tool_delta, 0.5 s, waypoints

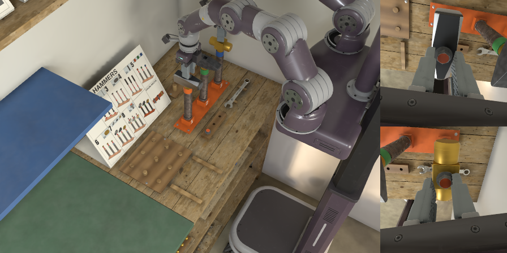R 137 1149 1372, 0 100 0, 31 0 95, 25. L 3 1149 1164, 0 100 0, 55 0 83, 25. Base. Camera 1452, 1 79 62, 100 -1 0

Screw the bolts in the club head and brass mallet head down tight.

R503503502500501388500 L500500502500499388500 B500500500
